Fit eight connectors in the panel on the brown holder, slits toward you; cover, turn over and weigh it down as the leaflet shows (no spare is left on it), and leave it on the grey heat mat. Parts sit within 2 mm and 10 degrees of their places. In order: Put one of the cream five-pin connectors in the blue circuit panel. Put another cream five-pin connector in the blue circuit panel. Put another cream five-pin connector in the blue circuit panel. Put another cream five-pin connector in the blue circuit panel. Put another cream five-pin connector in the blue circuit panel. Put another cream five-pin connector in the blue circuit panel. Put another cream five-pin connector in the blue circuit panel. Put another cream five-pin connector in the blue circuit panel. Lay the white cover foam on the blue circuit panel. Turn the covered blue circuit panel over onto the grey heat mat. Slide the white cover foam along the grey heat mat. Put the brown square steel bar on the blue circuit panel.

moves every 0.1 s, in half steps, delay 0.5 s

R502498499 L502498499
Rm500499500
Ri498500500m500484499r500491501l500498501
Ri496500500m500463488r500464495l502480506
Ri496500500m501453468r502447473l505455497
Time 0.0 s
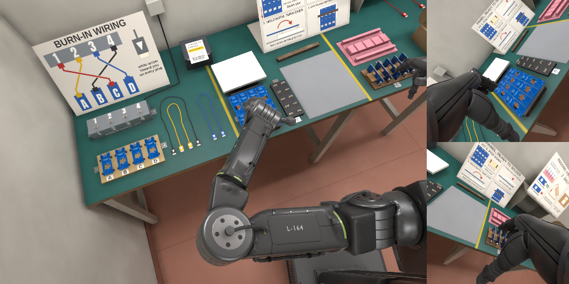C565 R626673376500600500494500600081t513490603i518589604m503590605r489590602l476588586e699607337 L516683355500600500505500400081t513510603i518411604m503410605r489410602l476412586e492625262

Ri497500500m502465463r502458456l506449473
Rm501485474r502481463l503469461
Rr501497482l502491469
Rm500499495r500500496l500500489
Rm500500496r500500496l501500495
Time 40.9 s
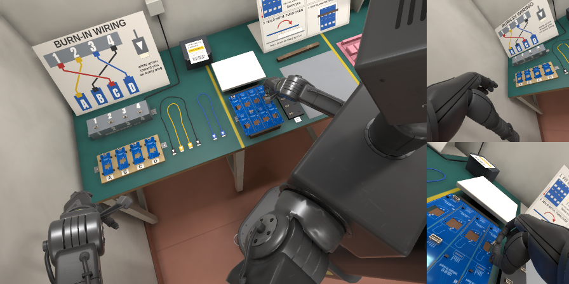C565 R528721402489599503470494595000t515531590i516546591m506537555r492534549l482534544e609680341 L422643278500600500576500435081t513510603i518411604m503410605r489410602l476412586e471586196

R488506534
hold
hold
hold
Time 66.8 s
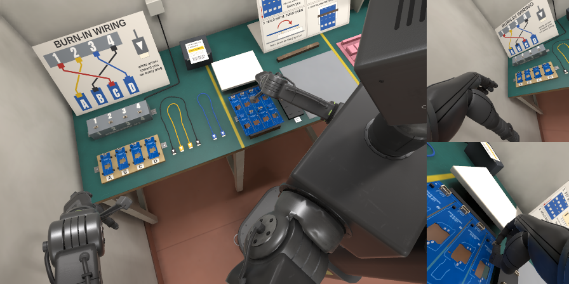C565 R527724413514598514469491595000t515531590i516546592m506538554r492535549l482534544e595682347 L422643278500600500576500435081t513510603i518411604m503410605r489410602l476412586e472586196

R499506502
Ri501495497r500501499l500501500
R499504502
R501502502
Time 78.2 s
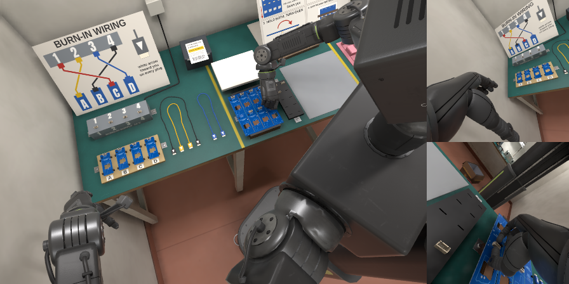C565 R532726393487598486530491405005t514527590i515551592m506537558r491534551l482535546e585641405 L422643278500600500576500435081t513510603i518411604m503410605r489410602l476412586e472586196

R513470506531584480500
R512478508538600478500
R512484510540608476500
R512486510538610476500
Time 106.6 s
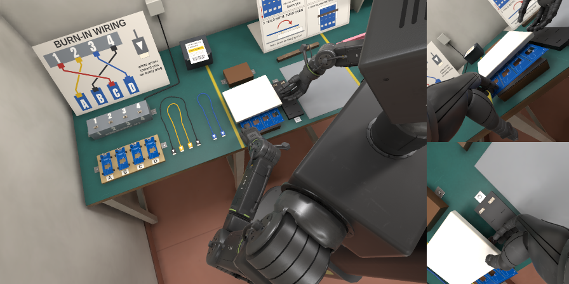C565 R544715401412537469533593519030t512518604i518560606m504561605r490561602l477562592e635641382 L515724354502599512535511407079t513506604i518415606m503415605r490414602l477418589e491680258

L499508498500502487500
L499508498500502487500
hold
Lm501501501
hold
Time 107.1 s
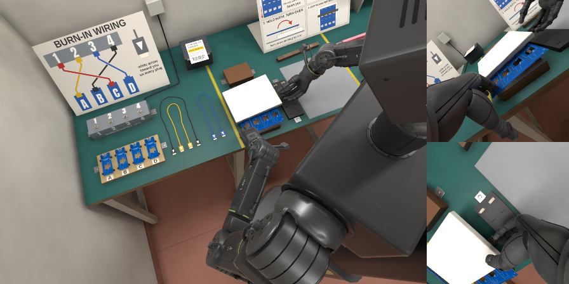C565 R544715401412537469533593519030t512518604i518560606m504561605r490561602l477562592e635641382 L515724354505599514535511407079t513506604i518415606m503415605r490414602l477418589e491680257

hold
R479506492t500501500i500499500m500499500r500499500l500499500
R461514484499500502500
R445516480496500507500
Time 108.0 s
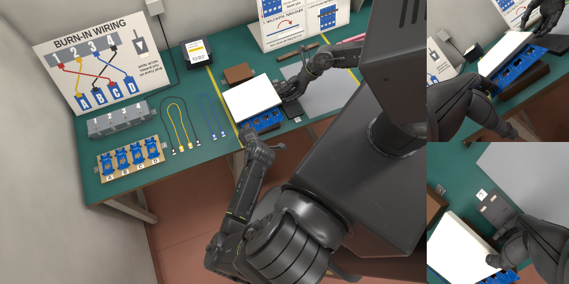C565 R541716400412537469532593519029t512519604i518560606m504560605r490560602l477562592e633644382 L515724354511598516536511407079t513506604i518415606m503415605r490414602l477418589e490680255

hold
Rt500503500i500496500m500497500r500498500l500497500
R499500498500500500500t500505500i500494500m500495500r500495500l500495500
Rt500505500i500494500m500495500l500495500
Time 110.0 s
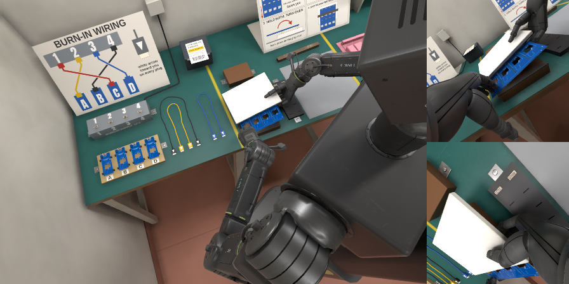C565 R531718396409524467522597510012t514525604i525550605m504550604r490550602l477550592e627654379 L515724354511598516536511407079t513506604i518415604m504414605r490414602l477417589e490680256

Ri499483493 Lm499502501
Ri496482492l501497499
Ri495481491l501498499
hold
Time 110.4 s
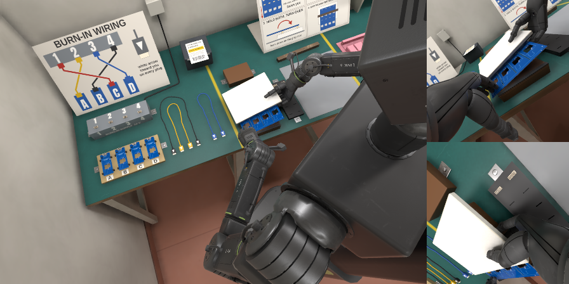C565 R531718396409524467522597510012t514526604i522550605m503551604r490550602l477550592e627654379 L515724354511598516536511407079t513506604i518415605m504414606r490414602l477417588e490680255

Ri493481491
Ri496481492r501496499l500499500
Rm501494498
Ri494480490 Lm499503501
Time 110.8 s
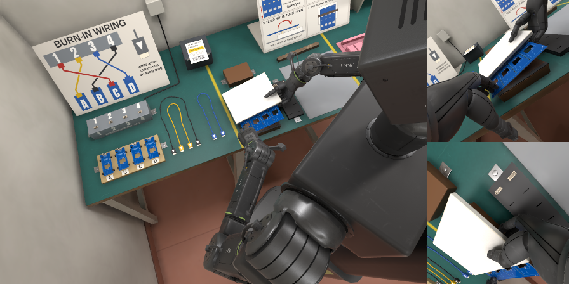C565 R531718396409524467522597511012t514526604i522550605m503551604r489551602l477550592e628654379 L515724354511598516536511407079t513506604i518415605m504414605r490414602l477417588e490680255

Ri491479489m500495498l500498500
Ri494479490
Ri498482492r500495498l501497499
Ri499483492m501494497
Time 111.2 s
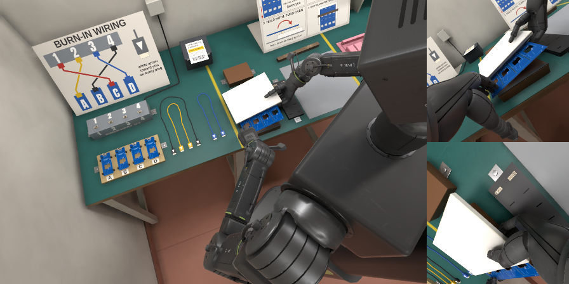C565 R531718396409524467522597511012t514526604i523550605m503551604r489551602l478550591e628654379 L515724354511598516536511407079t513506604i518415605m503414605r490414602l477417588e490680255

Ri502485494 Lm500503501
Rr501495498
Ri500483493l500498500
Rm500495498
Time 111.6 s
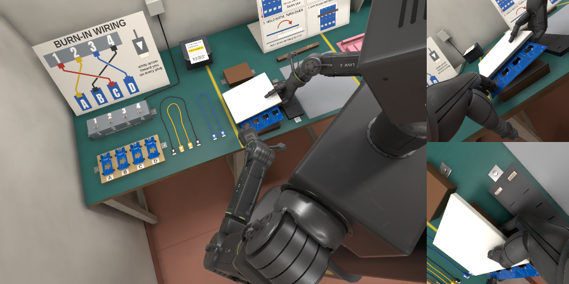C565 R531718397409524467522597511012t513526604i518550605m503551604r490551602l477551592e628654379 L515724354511598516535511407079t513506604i518415605m503415605r490414602l477417588e490680255

hold
Ri498482492r500496498l500497499
hold
hold
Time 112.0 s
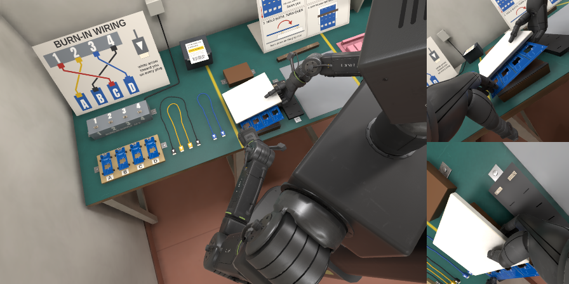C565 R531718396409524467522597511012t513526604i518550605m504551604r490550602l478550592e628654379 L515724354511598516535511407079t513506604i518415605m503414605r490414602l477417588e490680256

hold
hold
Lm499504501
hold
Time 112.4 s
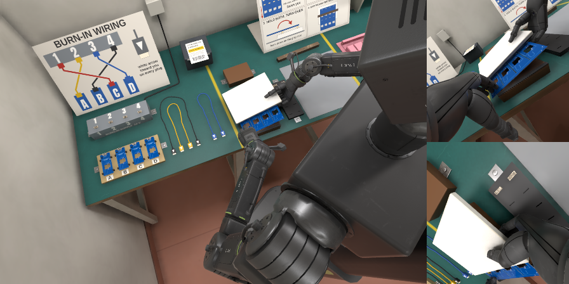C565 R531718396409524467522597511012t514526604i519550605m504551604r490550602l477550592e628654379 L515724354511598516536511407079t513506604i518415605m503414605r490414602l477417588e490680256

hold
hold
hold
Lm500504502
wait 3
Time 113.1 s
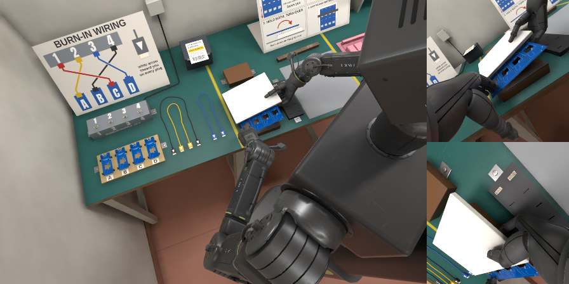C565 R531718396409524467522597511012t514526604i518550605m504551604r490551602l477550592e628654379 L515724354511598516535511407079t513506604i518415605m503414605r490414602l477417588e490680256

hold
Lm499505501
Rt502531485
hold
Ri498483492
hold
Ri499483493
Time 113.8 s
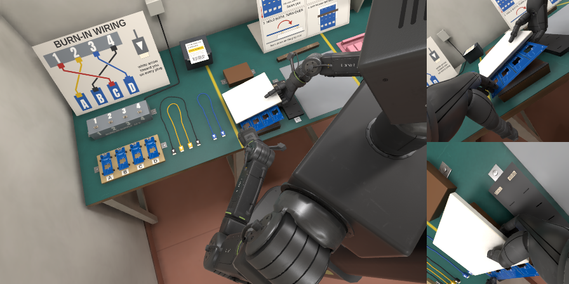C565 R531718396409524467522597511012t514526604i518550605m504551604r490551601l477550592e628654379 L515724354511598516536511407079t513506604i518415605m504414605r490414602l477417588e490680256

Ri502485494
hold
Rl500497499 L501504496
Ri500484493 L502490494
R500494500498500499500i500483493 L498474487
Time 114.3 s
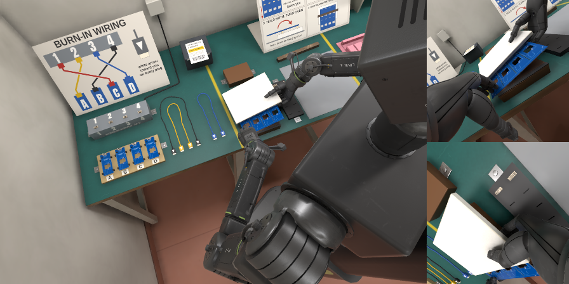C565 R531718397409524467522597511012t513526604i515550605m504551604r490551602l477550592e628654379 L515724354511598516535511407079t513506604i518415605m503415605r490414602l477416588e490680256

R500482500491500502500i500484493 L492458471496500499500m500504501
R502462499488500507500 L486448456m500499500e470486468
R507442498486500513500 L484448447m501497499
R513426500489500518500i502483493m500494498 L486456454m501496499
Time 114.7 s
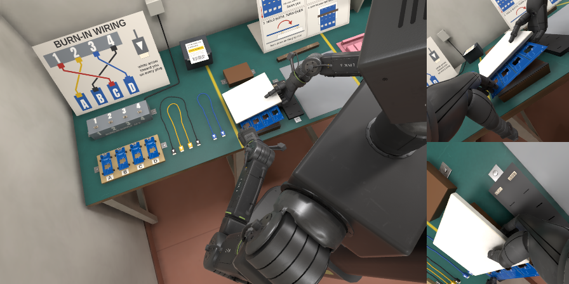C565 R531718397409524467522597511012t513526604i517551605m504551604r490551602l477550592e628654379 L515724354511598516535511407079t513506604i518415605m503415605r490414602l477416588e490680256

R514422502488500519500i502482493l500499500 L492474471
R512430503491500518500t501529485
R508456502494500513500i502481492 L499498496
Rt500529485l501500500
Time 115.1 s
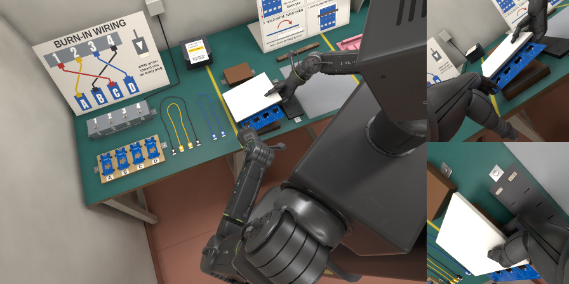C565 R531716397408522467521598507012t513527604i515551605m504551604r490550601l476549591e628652379 L514718351512598514536509407077t513506604i518415605m503419606r490414602l477416588e487679253

Rt500529486m500493497
R499498496t499530485i496481491m500494497
Ri494482492m500495498
hold
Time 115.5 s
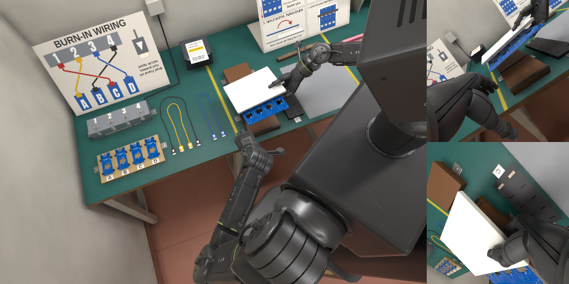C565 R533703397407511466511599500012t514527604i514552605m504551604r490549601l476548591e633646380 L512713345512598514536509407079t513506604i518415605m504415605r490414602l477416588e484677248

Rt501532485i496483493
Rt503531485i503484494
Rm500494497 B500500499
Ri500482492 B499499497
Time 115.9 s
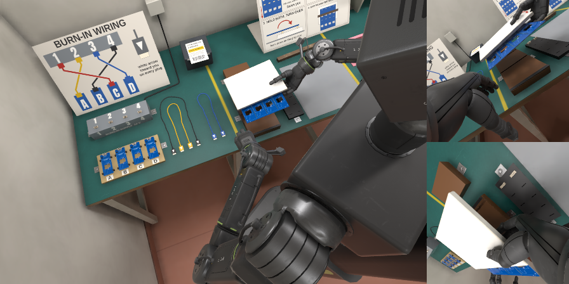C565 R533700398406508466508600499012t514525604i523550605m504551604r490550601l477549591e634645379 L512713345512598513536508407079t513506604i518415605m504415605r490414602l477416588e484677248

B499499494
Ri500482493 B499499492
Rt503530485 B498499490
B498498488
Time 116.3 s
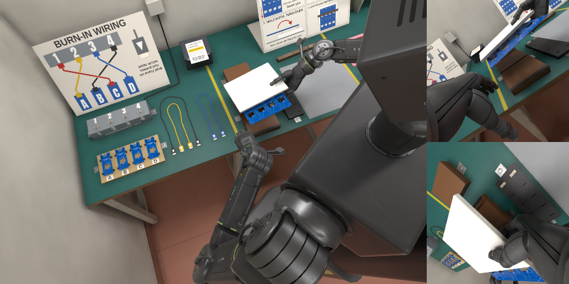C565 R533700398406507466508600499013t511526604i516552605m504551604r490550601l477548591e634646379 L512713345512598513535508407079t513506604i518415605m504415605r490414602l477416588e484677248

B498497486
Rr500497499 B497497484
Rt503530485 B497498483
Rm500494498 B497498483
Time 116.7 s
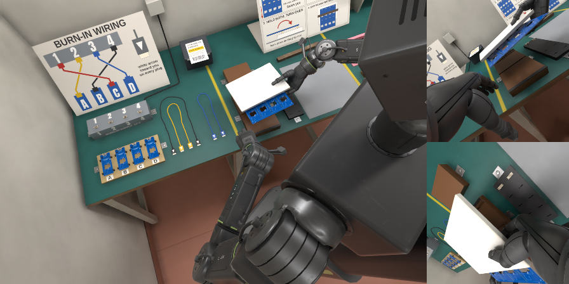C565 R535700398406507467508600499013t512527604i515552605m504551604r490550601l477548591e636645378 L513713346512598513534508406079t513506604i518415605m504415605r490414602l477416588e483677249

B497497483
Rt504530485l499499500 B497497483
Ri499481492 B497497483
B497497483
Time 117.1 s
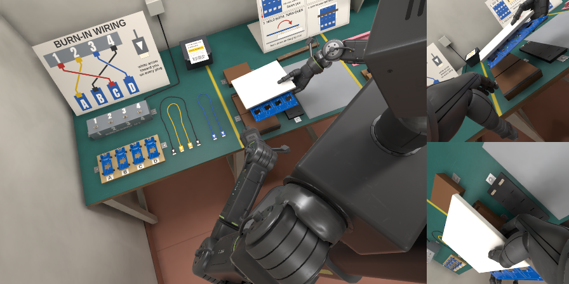C565 R541700399405507471508600499013t512526604i517552605m504551604r490550601l477548591e641646375 L517713348512598513530508405079t513506604i518415605m504415605r490414602l477416588e484677252

Rl500499500 B497497484
Ri503481493 B498498486
Rt503529486m501493497l500501500 B498498488
Ri502481492 B498499490
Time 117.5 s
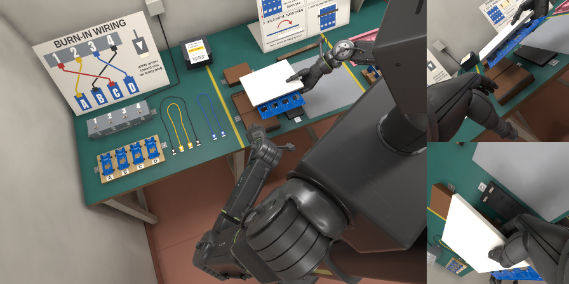C565 R548700400403507476508600499013t512527604i517552605m504551604r490550601l477548591e647646371 L522713350513598512526508404079t513506604i518415605m504415605r490414602l477416588e484677256

Rl501500500 B498499492
Rl501498500 B499499494
Rl500499500
Rt502529486 B500500498
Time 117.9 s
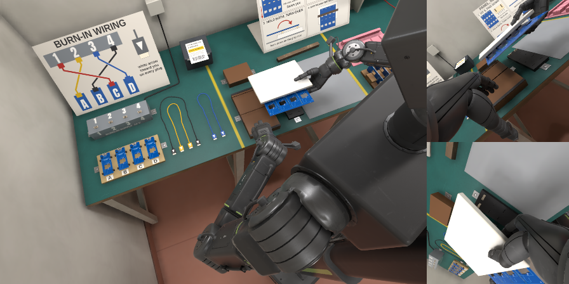C565 R555700401402507480508600498012t513527604i515552605m503551604r490549601l477548591e653646368 L527713352513598511521508403079t513506604i518415605m504415605r490414602l477416588e484677260

B500500498
B499499496
B499499494
B498499491
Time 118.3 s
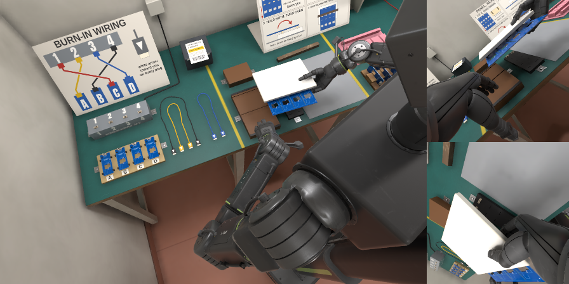C565 R559700401402507482508600498012t513527604i516552605m504551605r490550601l477548592e656646365 L529713353514598511519508402079t513506604i518415605m504415605r490414602l477416588e484677262

B498498489
B498497487
B498498485
Rl501499500 B497498484
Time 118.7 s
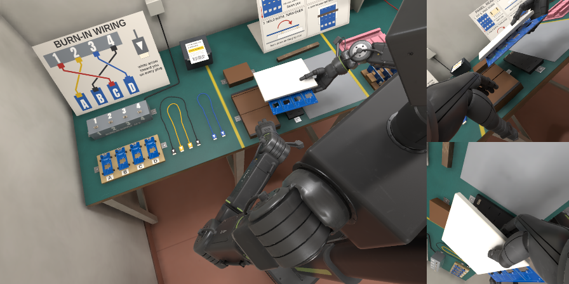C565 R560700401402508483508600498013t513527604i516552605m504551605r490550601l477548592e656646365 L529713353514598511518508402079t513506604i518415605m504415605r490414602l477416588e484677263

B497497483
Rt501529486r501498499 B497497483
B497497482
B497497482
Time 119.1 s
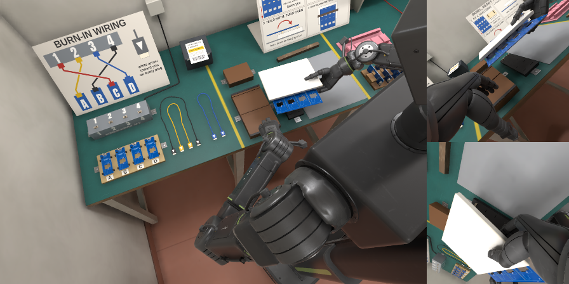C565 R565700401401507486508600498013t513527604i516552605m504551605r490550601l477548592e660646362 L533713354514598511515508401079t513506604i518415605m504415605r490414602l477416588e485677265

B497497483
Rt502529486r500498500 B497498484
B497498485
B497498486
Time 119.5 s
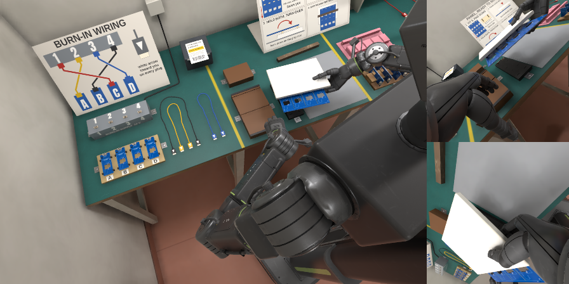C565 R572700401401507491508600497013t513527604i516552605m504551604r490550601l477548592e665645357 L538713355515598510510508401079t513506604i518415605m504415605r490414602l477416588e486677269

Rr500497499 B498498487
B498498489
B499498492
B499499494
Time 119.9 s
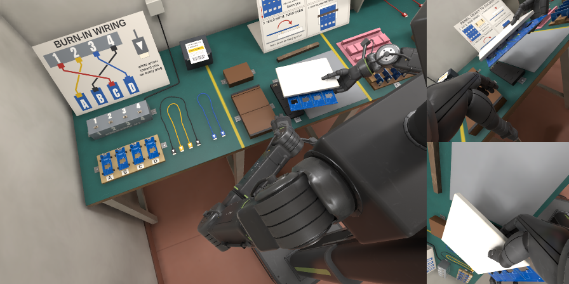C565 R580700400400507496508600497012t513527604i516552605m504551605r490550601l477548592e670646352 L543713357515598509505508400079t513506604i518415605m504415605r490414602l477416588e487677273

hold
B500500498
Rl500499499 B500500498
B499499496
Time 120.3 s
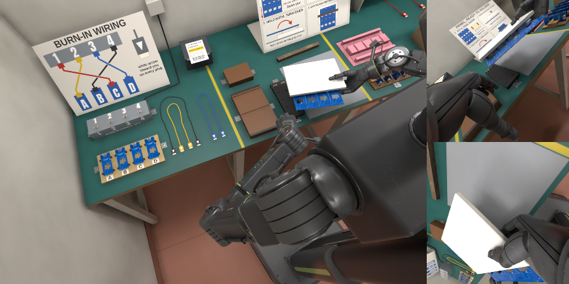C565 R585700400400507500507600497012t513527604i516552605m504551605r490550601l477548592e674646348 L547713357515598509501508400079t513506604i518415605m504415605r490414602l477416588e487677276

Rm499493497 B498499493
B498498490
Rt502529487m500493497 B498498488
B498498486
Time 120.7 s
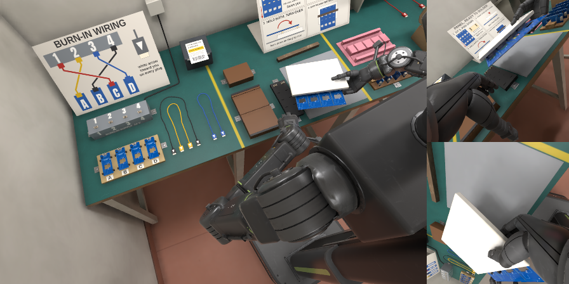C565 R587700399400507501507600496012t513527604i516552605m504551605r490550601l477548592e675646347 L548713358516598508500508400079t513506604i518415605m504415605r490414602l477416588e488677277

B497498484
B497497483
B497497483
B497497483
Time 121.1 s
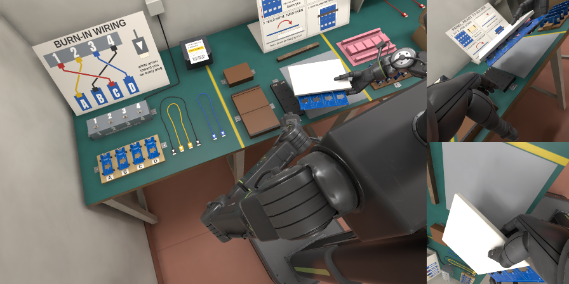C565 R590700399400507503507600496012t513527604i516552605m503551604r490550601l477548591e677646344 L550713358516598508498508400079t513506604i518415605m504415605r490414602l477416588e488677278

B497497483
B497497484
L499498498 B498498485
B498498487
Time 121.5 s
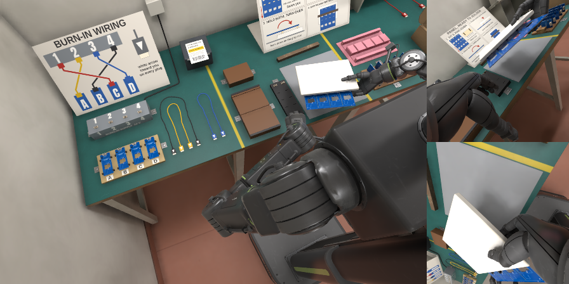C565 R596700398401508507507600496013t512527604i516552605m504551604r490550601l477548591e681646339 L555713358516598507494508401079t513506604i518415605m504415605r490414602l477416588e490677282

B498499490
B498499493
Rt501529486 B499499495
hold
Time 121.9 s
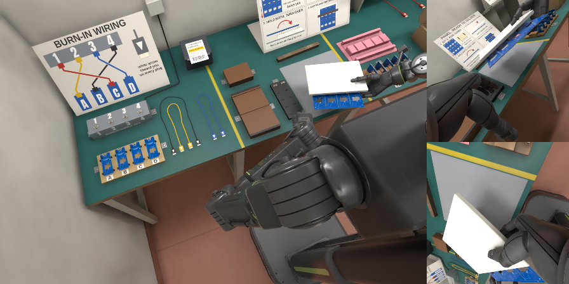C565 R604700396401507512507600496013t512527604i516552605m504551604r490550601l477548591e685646334 L561713359516598506489508401079t513506604i518415605m504415605r490414602l477416588e491677285

hold
Rt502529486
hold
hold
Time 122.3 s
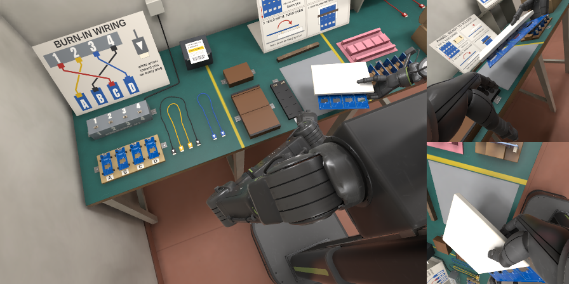C565 R608700395401507515507600495013t512527604i516552605m504551604r490550601l477548591e688646330 L564713359517598506486508401079t513506604i518415605m504415605r490414602l477416588e492677287

hold
hold
R497482495484510483500 L481496473
R494466492466518465500 L462494445
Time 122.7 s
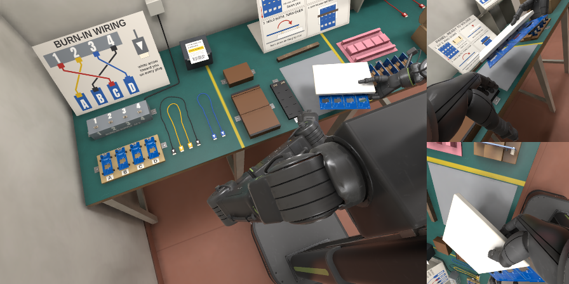C565 R609700395402507516507600495013t512527604i516552605m504551604r490550601l477548591e688646329 L564713359517598506486508401079t513506604i518415605m504415605r490414602l477416588e492677288

R493452488454524451500 L443492417
R491450487451528448500 L433492403
R495450490451530448500 L425494399
R496452493451530448500m500493497 L422500404502498501500e424432411
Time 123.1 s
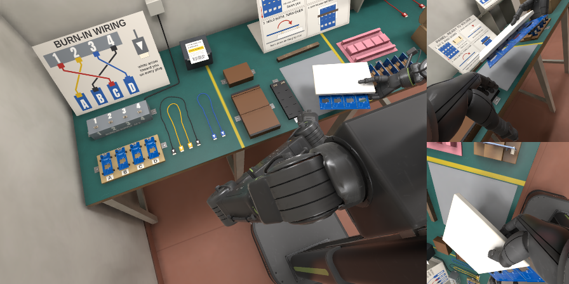C565 R609700394401507516507600495013t512527604i516552605m504551604r490550601l477548591e688646329 L564713359517598506486508401079t513506604i518415605m504415605r490414602l477416588e493677288

R494452492450536456500e469510557 L429510423512492503500e444438413
R492452491449544466500e470496558 L438518442523484507500e471450412
R492450491450552473500e477480556 L444524456533480510500
R493452490449556477500e478472554 L446528463536478511500
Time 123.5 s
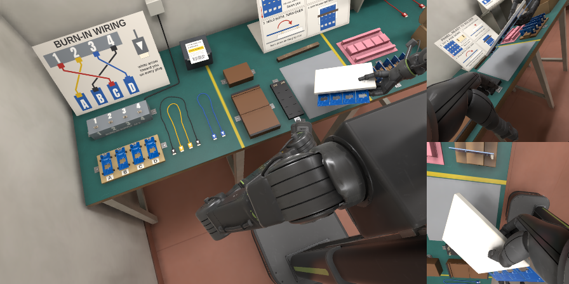C565 R608695393409534522527592471013t512527604i516552605m504551604r490550601l477548591e691633340 L556711348517598506486509401079t513506604i518415605m504415605r490414602l477416588e484673277

R493452490452558480500r500498499e484462547 L444532469536478511500
R493454490453560484500e487462538 L444534471536478511500
R493456490456562487500e495462526 L443536473536478511500
R493460490459564492500e499460516 L446536472536476511500
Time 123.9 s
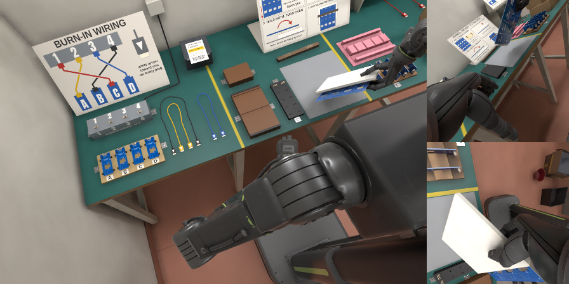C565 R607688392427564525539569439012t512527604i516552605m504551604r490550601l477548591e687633350 L543712334515598513490514402079t513506604i518415605m504415605r490414602l477416588e474662261

R493462490462566495500e507460506 L446536472536476513500
R493464490463568498500 L445536474536476511500
R493468490466570503500 L445536474536478511500
R495472488471570506500r500498500 L445536475536478511500
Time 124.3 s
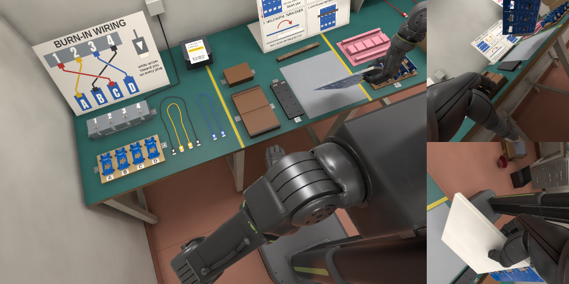C565 R607680391446580527520543412012t512527604i516552605m504551604r490550601l477548591e684627358 L533717330506594535501535406079t513506604i518415605m504415605r490414602l477416588e475658248

R495474488474572509500 L445536475536478511500
R497474489476572512500 L447536476536476511500
R495480488480572517500t502528487r500497499 L449534477536476511500e548538506
R497486489484572520500 L454532480533478510500e553536503
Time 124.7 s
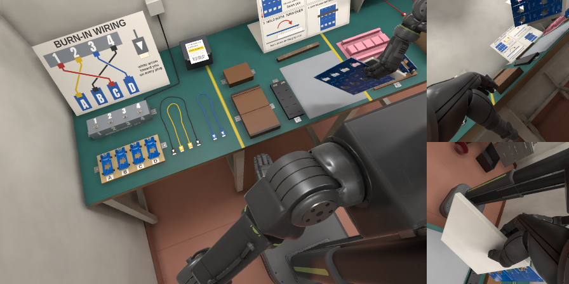C565 R606674389460588525484520403012t512527604i516552605m504551604r490550601l477548591e684621360 L523723326495584554511554417079t513506604i518415605m504415605r490414602l477416588e479658243

R498490487487572523500 L469522487521486506500e541526502
R498490487490572528500 L483510493
R496494486492570533500
R495498488496566534500
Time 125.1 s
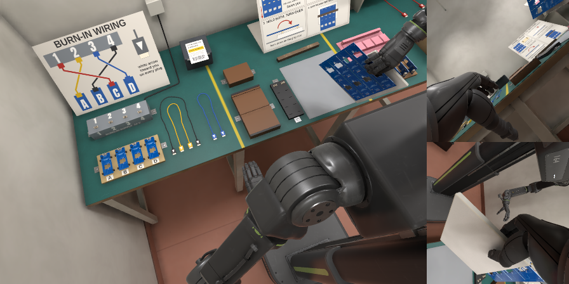C565 R606670388468591526444503417012t512527604i516552605m504551605r490550602l477548591e689615355 L513729322482569570517572433079t513506604i518415605m504415605r490414602l477416588e484662243

R498502491499556531500
R500504492501546525500t501528487l500499500
R502504494501538523500
R500504494502534521500l500498500
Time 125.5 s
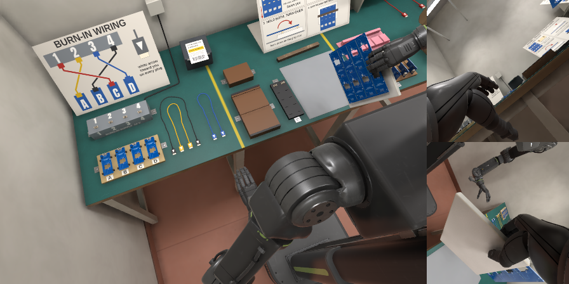C565 R605668386468590531415487449013t512527604i516552605m504551604r489550602l477548591e694605346 L507733320473557577519582446079t513506604i518415605m504415605r490414602l477416588e491667243

R500504494502532521500
R498506491502530521500
R496504491504526522500l501499500
R495502490503522520500
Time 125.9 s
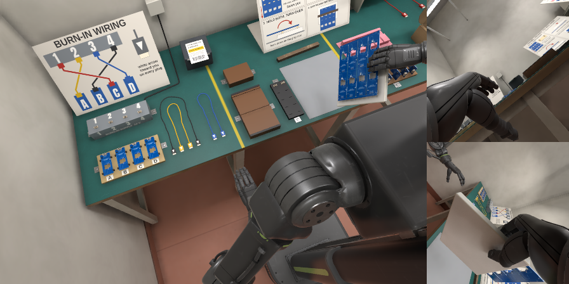C565 R604668385465584542407469482013t512527604i516552605m504551604r489550602l477548591e696600339 L506733320473557577520582446079t513506604i518415605m504415605r490414602l477416588e491667243

R495500494502512513500
R497500497l500499499
hold
hold
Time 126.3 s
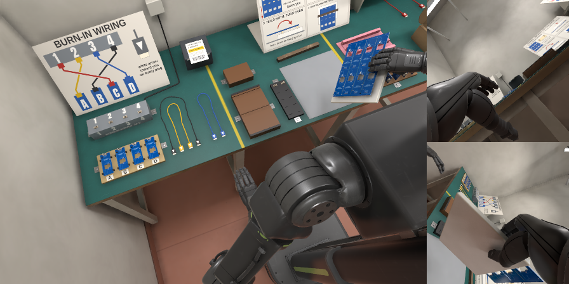C565 R605668385464579550409458500013t512527604i516552605m504551604r489550602l476548592e699611329 L507733320473558577520582446079t513506604i518415605m504415605r490414602l477416588e491667243

Rl501498499
hold
hold
hold
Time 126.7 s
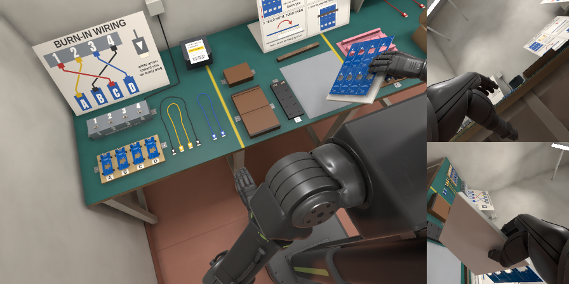C565 R604669384462575555414450508013t512527604i516552605m504551605r489550602l477548592e698621320 L507733320473557577520582446079t513506604i518415605m504415605r490414602l477416588e491667243

hold
hold
Re501496502
Re501494504
